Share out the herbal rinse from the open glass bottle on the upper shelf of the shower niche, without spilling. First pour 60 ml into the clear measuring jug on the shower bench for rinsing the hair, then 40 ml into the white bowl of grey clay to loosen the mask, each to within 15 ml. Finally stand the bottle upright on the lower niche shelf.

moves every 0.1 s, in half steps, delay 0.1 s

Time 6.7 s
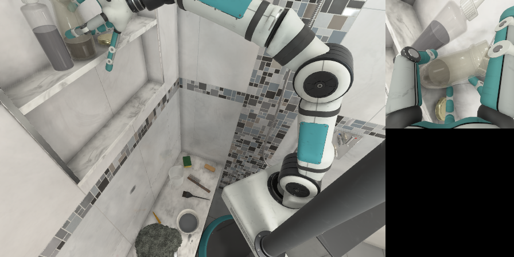C547 R423547382408537489488500599087t500449647i613463629m530542647r470542647l387463629e566553340

Rt500500501m500499500r500499500
R502498498t500499500i501500499m500500501r500500501l499500499
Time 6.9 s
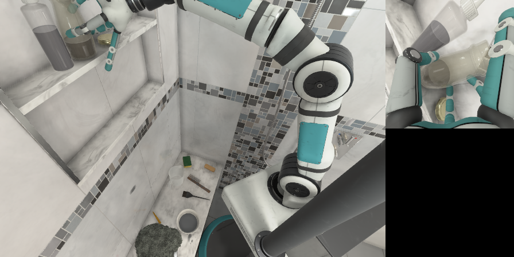C547 R423547381408537489488500599081t500452646i612464630m529540646r471540646l388464630e566553340

Rt500502500i501499499m499499500r501499500
R500500498
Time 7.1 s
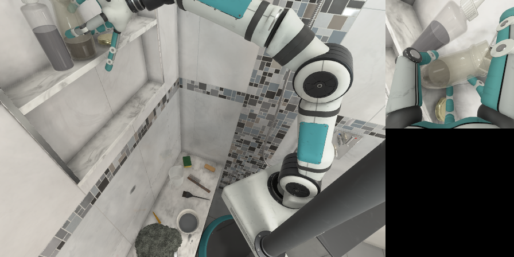C547 R422547381408537489488500599082t500451647i613464629m529540647r471540647l387464629e566553340

R500500498t500507499i497500502m496495499r504495499l502500502
R500500498t500501500i499500500m499499500r501499500l500499500
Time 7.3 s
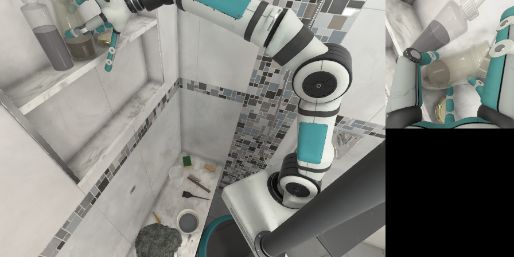C547 R422548381408537489488500599079t500453647i613463629m528539647r472539646l387464629e565553340

R500500498t500499500m498497500r502497500
Rt500507498i501500500m497495499r503495499l501500500
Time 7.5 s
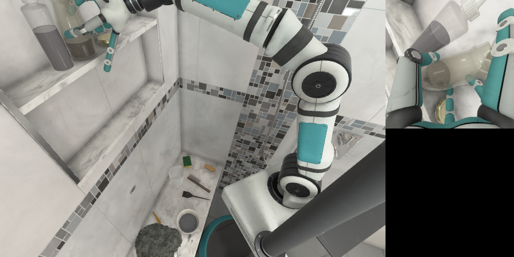C547 R421548381408537489488500599075t500454646i611464630m527537646r473537646l387463629e565553340

Rt500518495i498501502m491488496r509488496l503501503
R504496500t500527490i495502505m487482493r513481493l506502505
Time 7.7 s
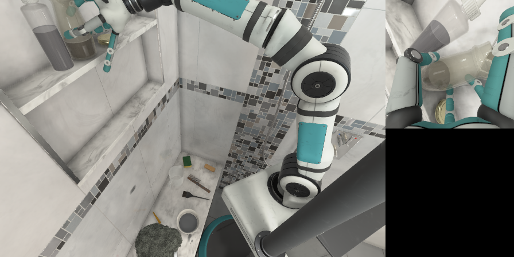C547 R421548381408537489488500599071t500455646i612463629m525534646r474536646l389463630e565553340

Rt500526490i494502505r513479492l506502505
Rt500527489i494502505m489484493r514477491l506502505
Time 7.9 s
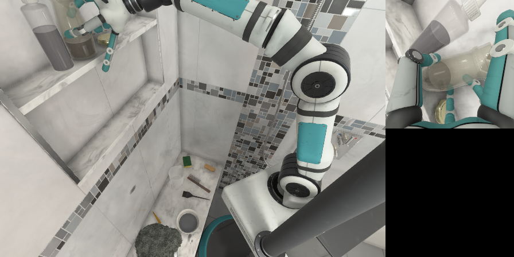C547 R421548381408537489488500599067t500458646i609465632m522532645r475536646l392464633e565553340

Ri494502505l506502505
Ri494502505l506502504
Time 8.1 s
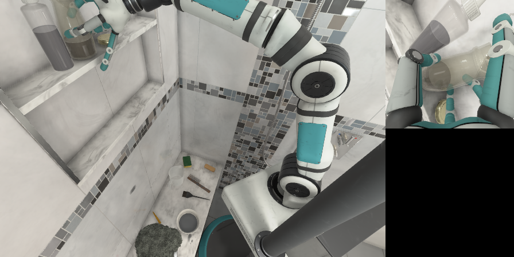C547 R421548381408537489488500599066t500458646i606466635m521531645r476536646l395465636e565553340

Ri494502504l506502504
Ri494502504m490484494l506502504
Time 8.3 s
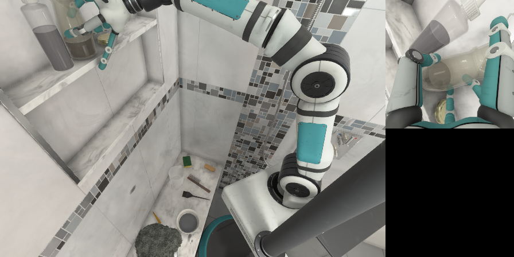C547 R421548381408537489488500599066t500458646i604466637m521531645r475536646l399467639e565553340

R506498500500500500500t500527490i494502504l506502504
R508496498i493502504l506502504
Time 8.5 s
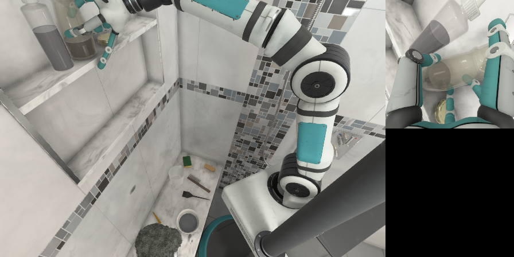C547 R421548381408537489488500599066t500458646i601467639m521531645r475536646l401467640e565553340

R514492497
R528486497i493502504m490483493r513476491l504502502
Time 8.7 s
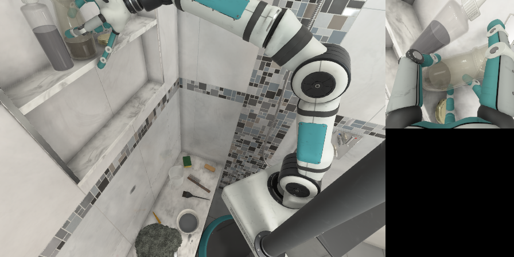C547 R422548381408537489488500599066t500458646i599468640m521532645r475536646l402468641e565553340

R544480494i493502504m491483493
R564478489l502501501
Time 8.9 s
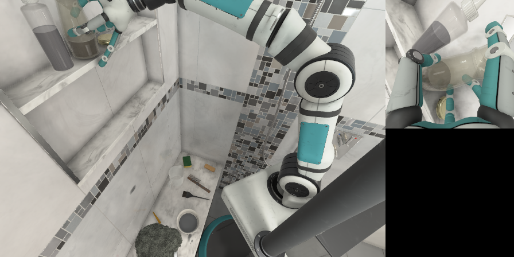C547 R424547381408537489488500599066t500458646i597469641m520532645r475536646l406469643e567553339

R576478488i493502504l503501502
R582486488
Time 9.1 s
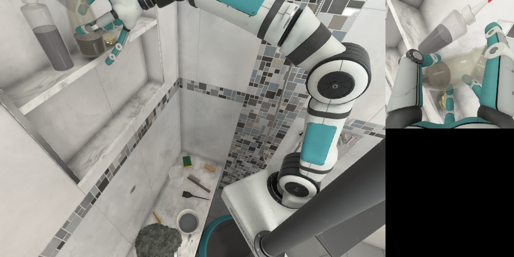C547 R431545380408537489488500599066t500458646i597469641m520532645r474535646l407470643e572551337

R580496490
R572502490
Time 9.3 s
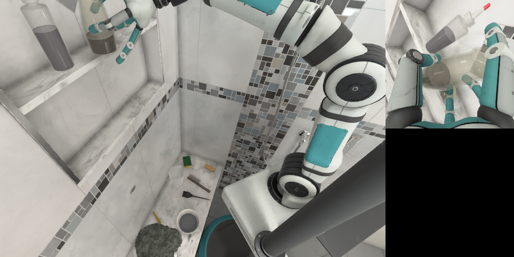C547 R440544379408537489488500599066t500458646i596469641m520532645r474535646l408470645e578550333

R560506491i493502504m493483493l499500499
R544506494
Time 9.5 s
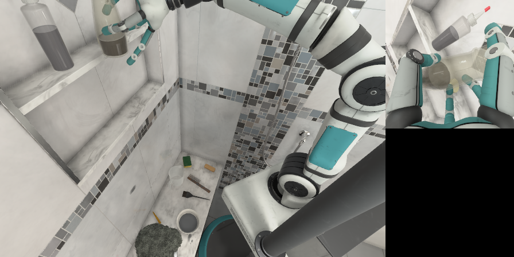C547 R447545378408537489488500599066t500458646i596469641m520532645r474535646l409471645e584549330

R528504497
R514500499l502500500
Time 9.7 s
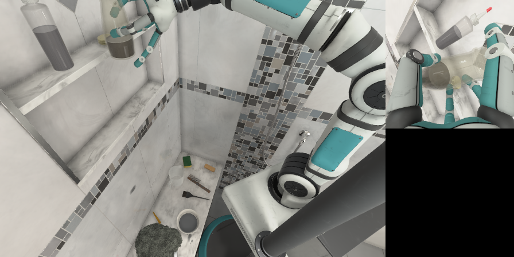C547 R451546377408537489488500599066t500458646i596470641m520532645r474535646l408470644e588549327

R506498500
hold
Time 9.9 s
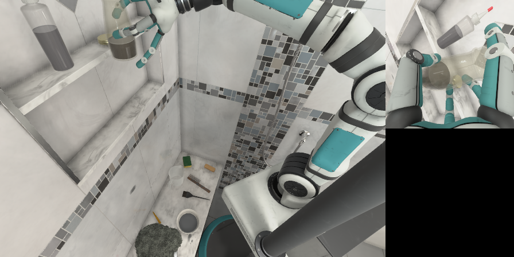C547 R451546377408537489488500599066t500458646i596470641m520532645r474535646l410471644e589549326

R506496500
hold
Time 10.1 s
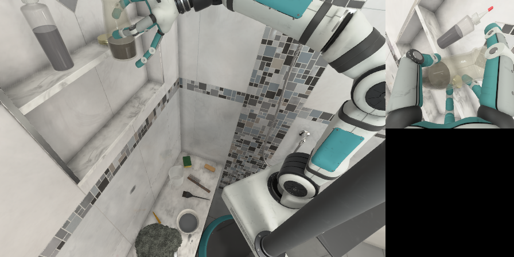C547 R451546377408537489488500599066t500458646i596470641m520532645r474535646l411471645e589549326

hold
hold
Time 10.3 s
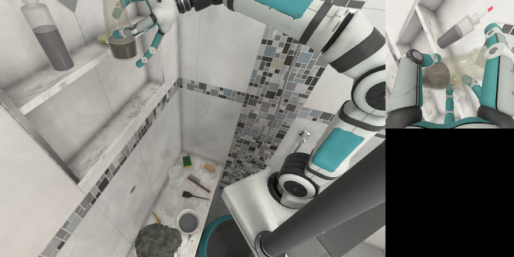C547 R451546377408537489488500599066t500458646i596470641m520532645r474535646l411471644e589549326

Rm494482493l500500501
R506496500
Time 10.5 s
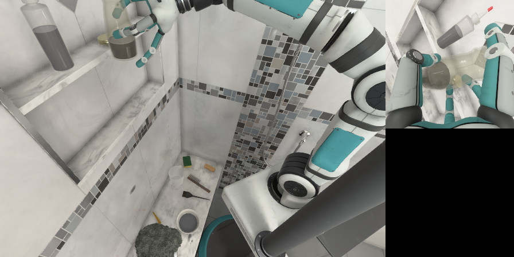C547 R451546377408537489488500599066t500458646i596470641m520532645r474535646l411471644e589549326

hold
hold
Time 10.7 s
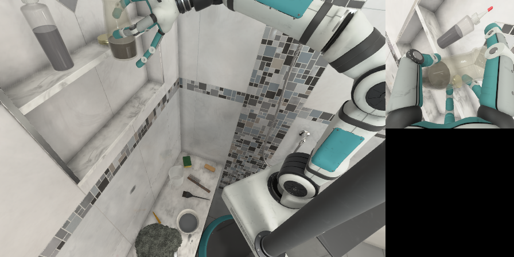C547 R452546377408537489488500599066t500458646i596470641m520532645r474535646l410470645e589549326

hold
R506506500
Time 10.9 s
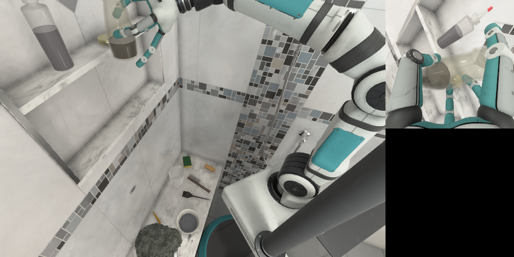C547 R452546377408537489488500599066t500458646i596470641m520532645r474535646l410471645e589549326

R508518502498500498500
R510536504494500496500
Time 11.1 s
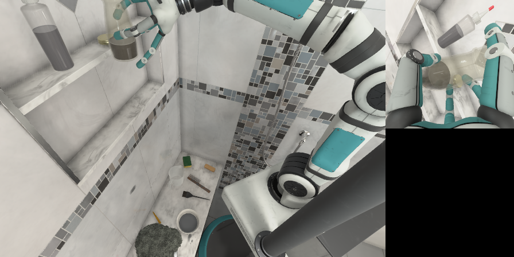C547 R452547378408537489488500599066t500458646i596470641m520532645r474535646l411471645e589549326

R514554505492498494500
R518576509492498492500t499527489m495482493r515477490
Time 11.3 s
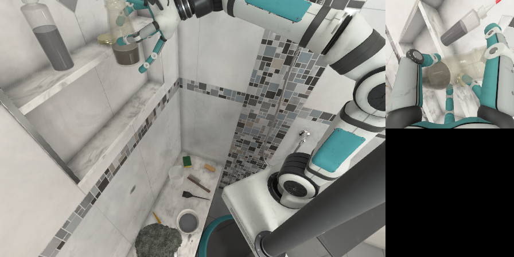C547 R453552378409538487488503599066t500458646i596470641m520532645r474535646l411471645e590549326

R521594511492498490500
R521602513489498489500
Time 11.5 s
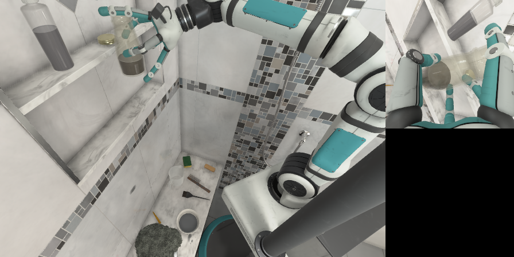C547 R454561379410541486487507599066t500458646i596470641m520532645r474535646l411471645e590549325

R521604513489498489500
R521606513489498489500
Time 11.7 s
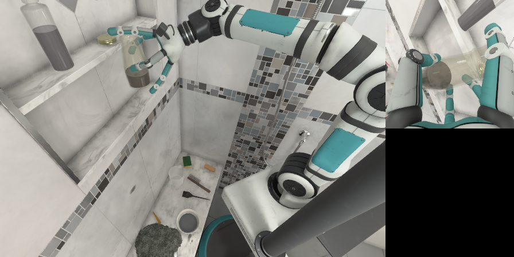C547 R456573380412544483487511598066t500458646i596470641m520531645r474535646l411471645e590549325

R523606513491500488500
R523604513491500488500
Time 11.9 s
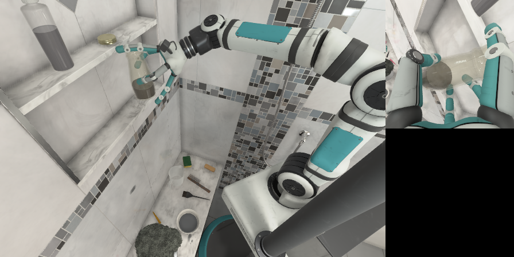C547 R458585382414547481487515598066t500458646i596470641m520531645r474535646l411471645e589549326

R521604513492500490500t499527489m496482494
R519604513492500490500
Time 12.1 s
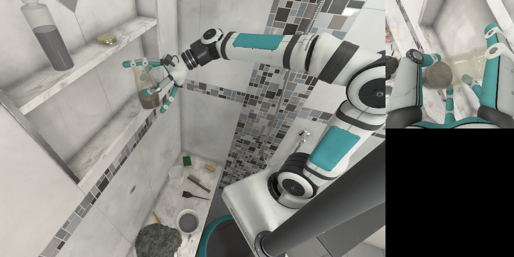C547 R460597383416550480487519597066t500458646i596470641m520531645r474536646l411471645e588549327

R521604515493500488500
R521604515493502488500
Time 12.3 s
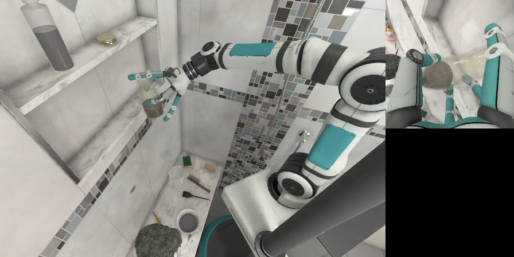C547 R462608385417552478488522597066t500458646i596470641m521531645r474536646l411471645e585549330

R521606513494502490500
R521606513492502490500
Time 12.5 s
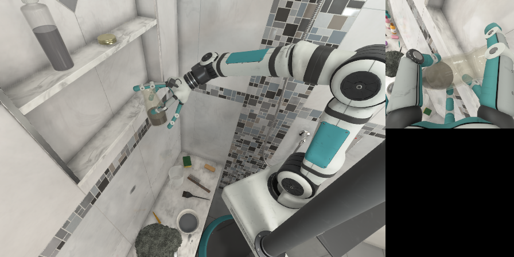C547 R464620386419555477490525596066t500458646i596469641m521531645r474536646l411471645e582549332

R521604515492504490500
R519604515494504490500
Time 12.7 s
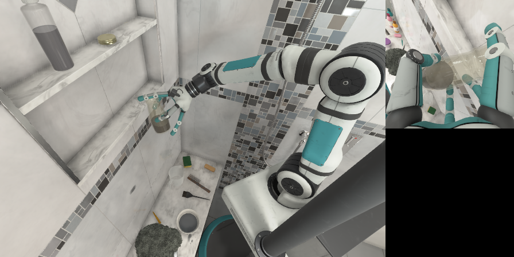C547 R465632388421557476492529595066t500458646i596469641m521531645r475536646l411471645e579550336

R519604513494504490500
R521606513494504490500
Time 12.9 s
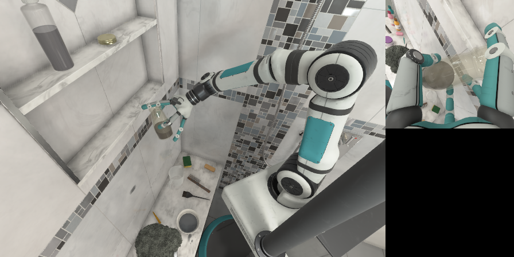C547 R467644390423559476494531595066t500458646i596469641m521531645r475536646l411471645e575551341

R519604513494504490500
R519604513493506488500
